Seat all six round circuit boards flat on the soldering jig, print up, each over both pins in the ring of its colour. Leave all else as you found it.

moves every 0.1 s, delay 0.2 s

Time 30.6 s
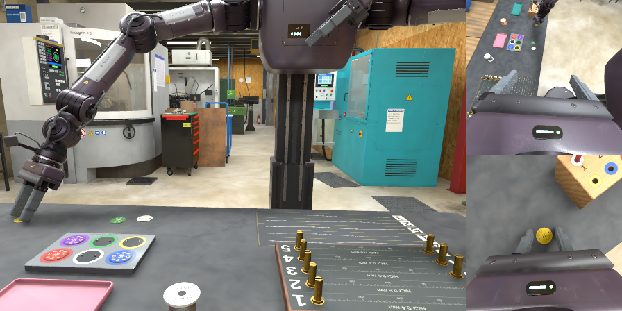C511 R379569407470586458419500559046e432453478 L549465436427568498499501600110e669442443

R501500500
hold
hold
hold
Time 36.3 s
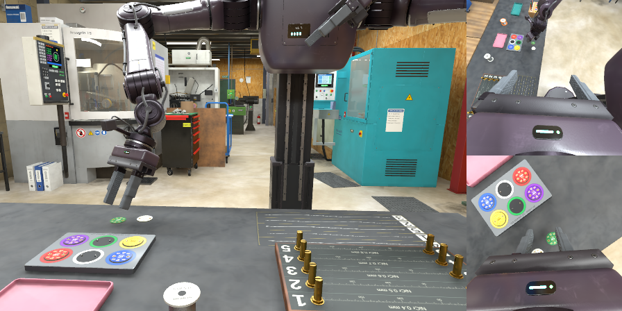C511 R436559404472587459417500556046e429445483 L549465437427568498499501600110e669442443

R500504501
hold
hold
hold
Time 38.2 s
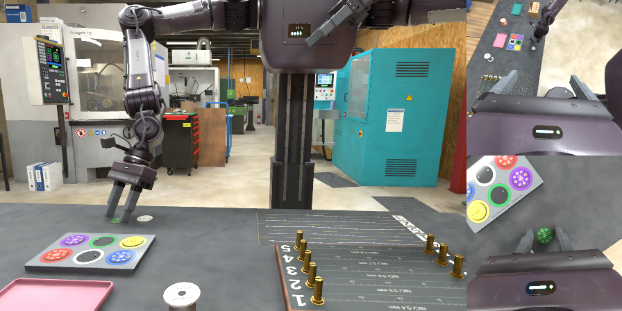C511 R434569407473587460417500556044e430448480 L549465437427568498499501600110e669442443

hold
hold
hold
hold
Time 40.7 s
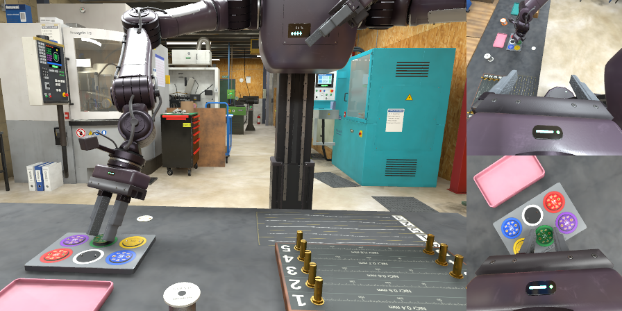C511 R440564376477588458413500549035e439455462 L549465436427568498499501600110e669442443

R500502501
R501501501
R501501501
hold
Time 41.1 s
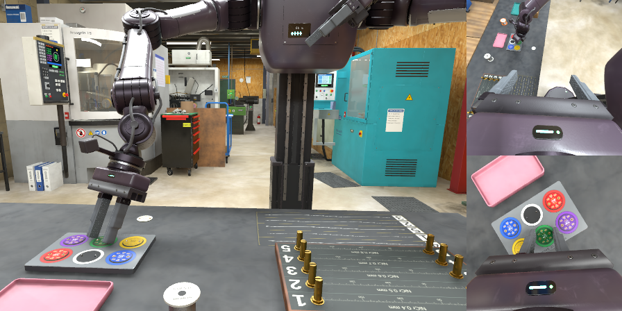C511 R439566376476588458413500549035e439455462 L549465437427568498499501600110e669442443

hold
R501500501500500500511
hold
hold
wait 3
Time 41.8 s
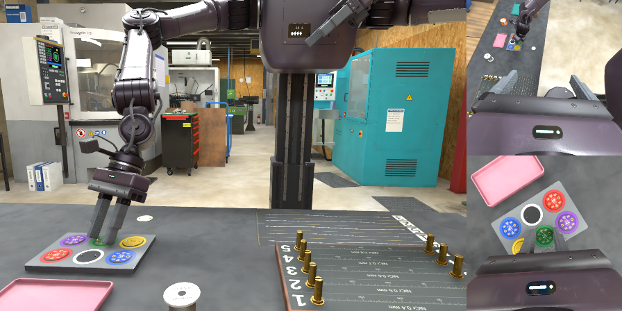C511 R439566376476588458413500549035e439455462 L549465437427568498499501600110e669442443

R500499502
R500492503
R501484506
R506481520499499500500e488485513
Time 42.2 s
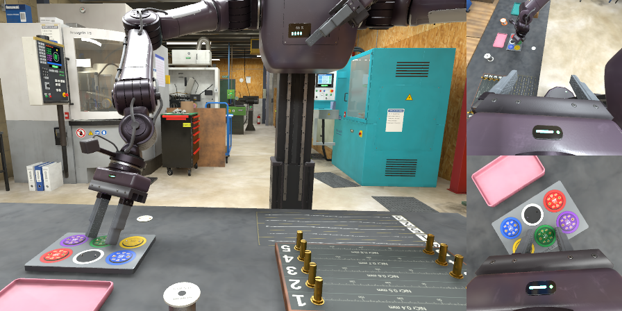C511 R440566376476588458413500549046e439455462 L549465436427568498498501600110e669442443

R511484536500498501500
R513490546500497501500
R514495549500497500500
R514500548500497500500
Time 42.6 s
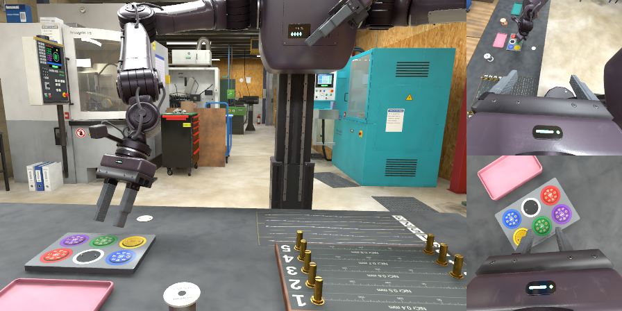C511 R442559384477587457412500548046e434449469 L549465436427568498499501600110e669443443

R512504543500497500500
R509507531
R506508519500499500500
R504508510
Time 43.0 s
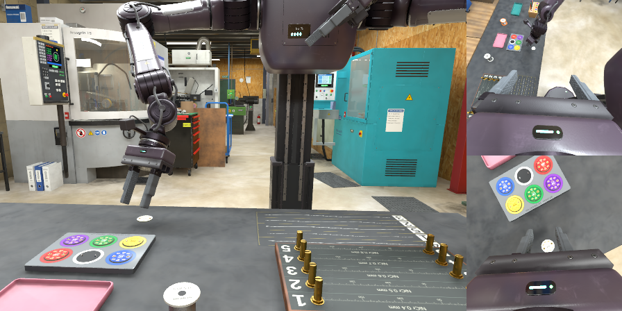C511 R448559406478587456410499543046e429445483 L549465437427568498499501600110e669443443

R502506503
R501503501
hold
hold
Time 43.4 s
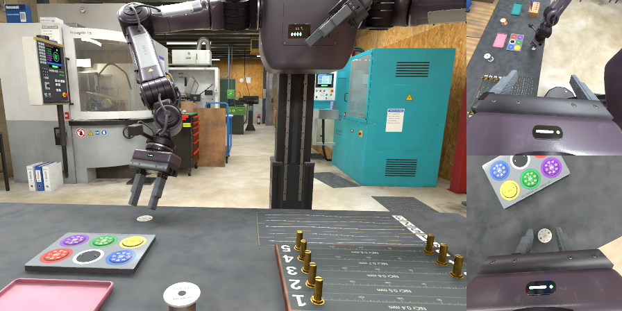C511 R449563409479587456410499543046e429446483 L549465436427568498499501600110e669443443

R501504501
R501510501500500499500
R501512501
R501510501
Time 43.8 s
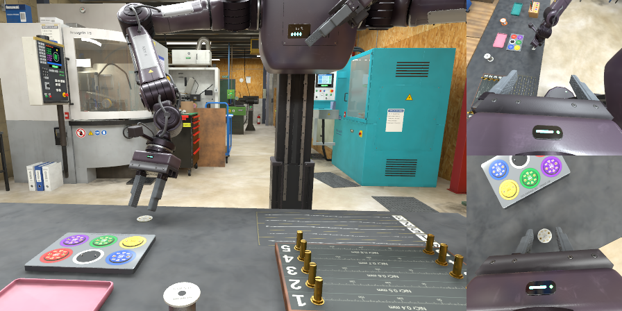C511 R449564409479587456410500543046e429447482 L549465437427568498499501600110e669443443

R502508502
R501505502
R501501501
hold
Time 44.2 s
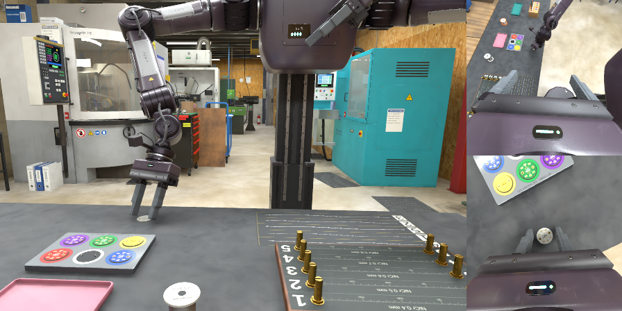C511 R449568410480588456410500543046e430449481 L549465436427568498499501600110e669443443

hold
R501501501500500500484
hold
hold
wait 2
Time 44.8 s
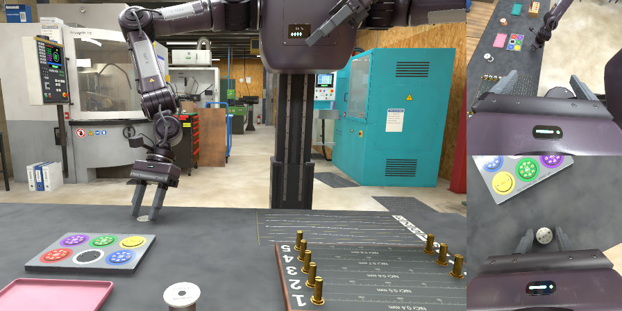C511 R449569410479587456410500543046e430449480 L549465437427568498499501600110e669443443

hold
hold
hold
hold
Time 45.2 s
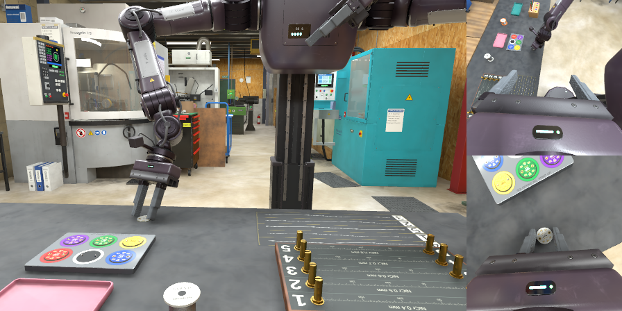C511 R449569410479587456410500543035e430449480 L549465436427568498499501600110e669443443

hold
R500491500
R500482496
R497475481500501500500
R494476468500502500500
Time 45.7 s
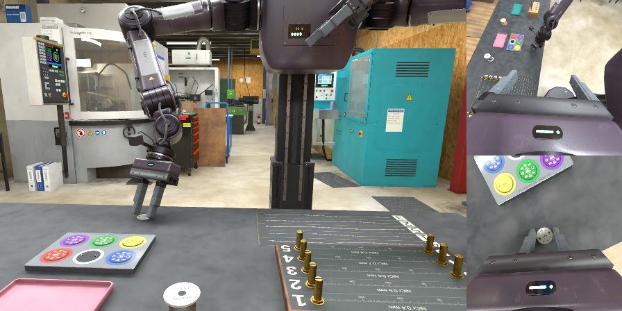C511 R449566409479587456410500543035e430448481 L549465436427568498499501600110e669443443

R492483456500503500500e507501475
R490492449500503500500
R490497446500503501500
R490499448500504501500
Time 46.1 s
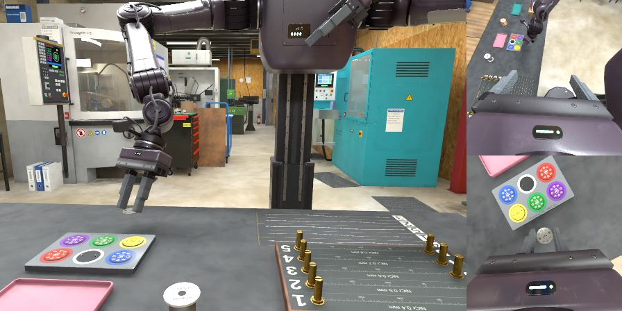C511 R445558390478587457411501546035e432448473 L549465437427568498499501600110e669442443

R491499451
R492502456499503500500
R494506469
R497509482500501501500
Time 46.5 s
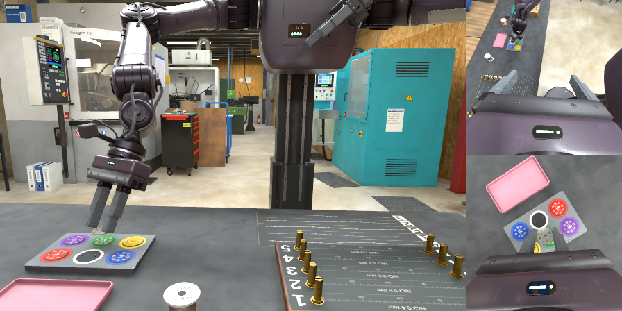C511 R440559368476587458414500550035e441454458 L549465436427568498498501600110e669442443

R498509493
R500507499
hold
hold
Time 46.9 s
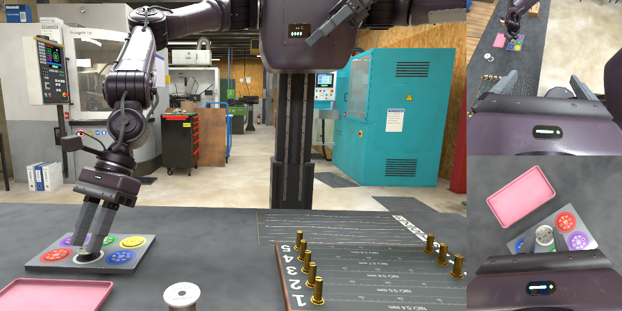C511 R439563363475587458414499551035e446457453 L549465436427568498498501600110e669442443

hold
hold
R501500501
R501501501
R501502501
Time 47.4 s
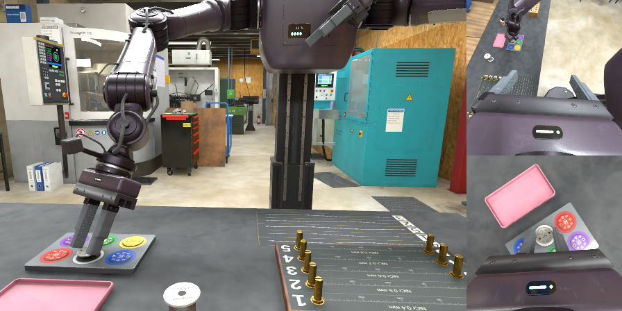C511 R439564363475587458414499551035e446457453 L549465436427568498499501600110e669442443

R501502501
R501502501
R501502502
R501501501
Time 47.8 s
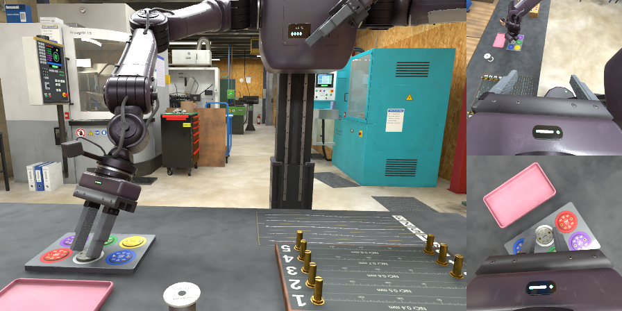C511 R439565363475587458414499551035e447458452 L549465436427568498499501600110e669442443

R501501501
hold
hold
hold
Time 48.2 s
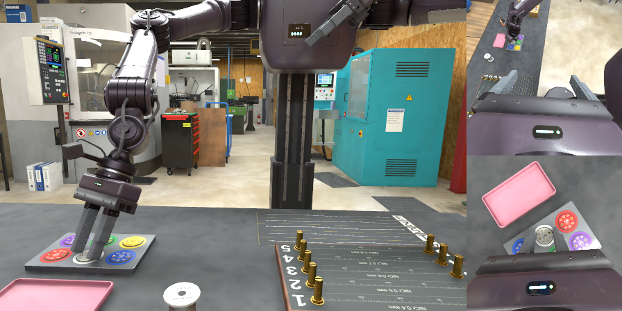C511 R439566363475587458414500551035e447459452 L549465437427568498499501600110e669442443

R501501501500500500511
hold
hold
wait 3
R502497501
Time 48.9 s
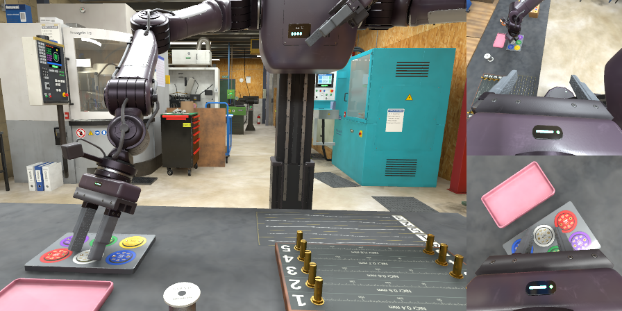C511 R439566363475587458414500551045e447459452 L549465437427568498499501600110e669442443

R502489501
R503477505
R506468513
R510465523
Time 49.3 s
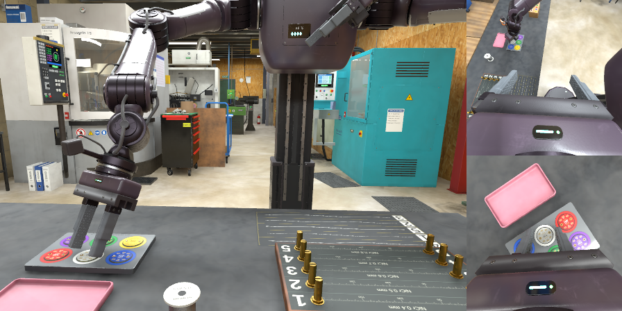C511 R439561363475587458414500551046e444456454 L549465436427568498498501600110e669442443

R514466530
R515470533
R515476532
R512481525
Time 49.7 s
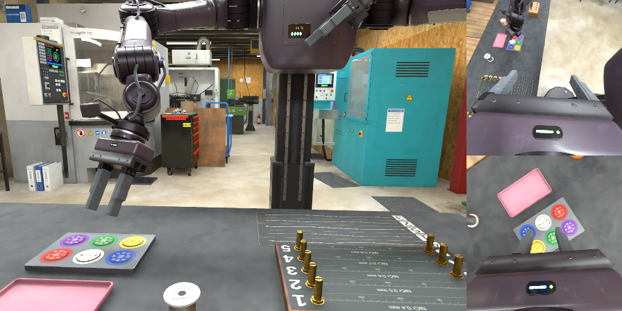C511 R445547375475587458414500551046e435448465 L549465437427568498499501600110e669442443

R509487517
R505493510
hold
R501499502
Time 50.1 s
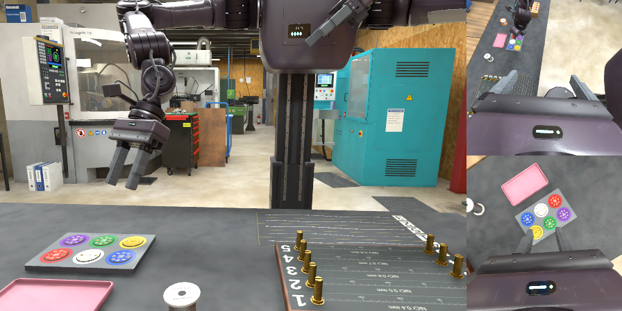C511 R448541383475587458414500551046e432445471 L549465437427568498499501600110e669442443

R501499501
hold
hold
hold
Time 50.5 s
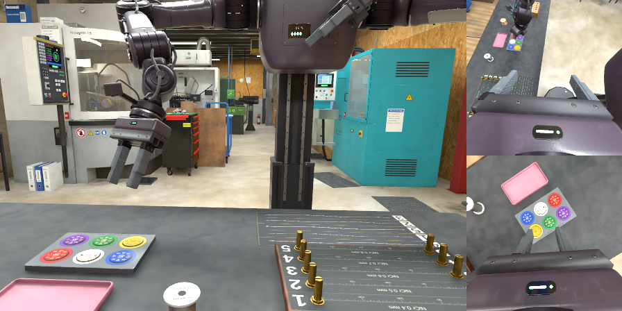C511 R448541383475587458414500551046e432445472 L549465436427568498499501600110e669442443

hold
hold
hold
hold
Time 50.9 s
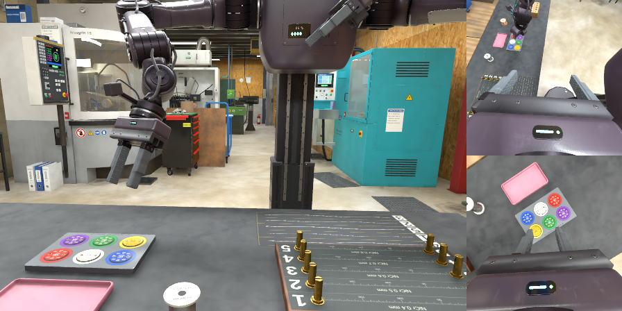C511 R448541383475587458414500551046e432445472 L549465436427568498499501600110e669442443

done
